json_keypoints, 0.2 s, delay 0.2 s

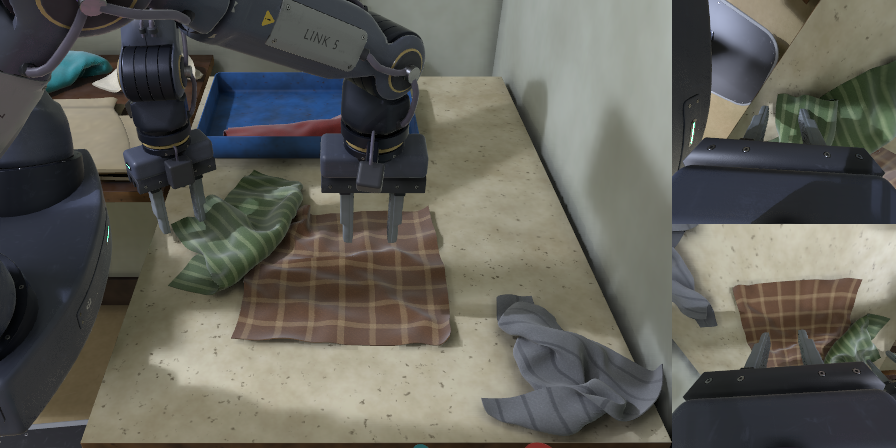R 511 -74 132, 1 10 -100, -99 12 0, 40. L 269 122 30, 3 0 -100, 90 43 3, 43. Base. Camera 398 -712 611, 9 80 -59, 99 -11 0
{"right": {"points": [509.8, -86.2, 251.3, 540.9, -77.9, 131.9, 481.3, -70.8, 131.9]}, "left": {"points": [265.6, 121.6, 149.6, 297.7, 135.2, 30.6, 241.1, 107.9, 28.8]}, "base": [0.0, 0.0, 0.000]}

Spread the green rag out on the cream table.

{"left": {"points": [265.9, 122.1, 137.0, 297.6, 135.6, 17.8, 241.0, 108.3, 16.2]}}
